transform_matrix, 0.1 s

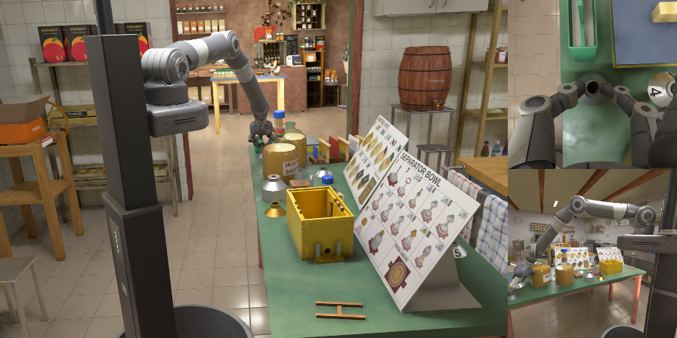R 739 452 71, 33 45 -83, 80 -60 0, 19, tips 0 -22 176, 30 120 161, 0 21 178, -30 120 161. Base. Camera -428 -1214 629, 52 79 -32, 82 -56 -4
matrix: 0.500 0.799 0.334 0.739 0.663 -0.601 0.446 0.452 0.557 -0.001 -0.830 0.071; gripper: 0.019; thumb: 0.000 -0.022 0.176; index: 0.030 0.120 0.161; middle: 0.000 0.021 0.178; ring: -0.030 0.120 0.161
base: 0.000 0.000 0.000

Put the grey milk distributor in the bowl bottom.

matrix: 0.500 0.799 0.334 0.739 0.663 -0.602 0.446 0.453 0.557 -0.001 -0.830 0.080; gripper: 0.004; thumb: 0.000 -0.014 0.174; index: 0.030 0.112 0.167; middle: 0.000 0.011 0.174; ring: -0.030 0.110 0.168
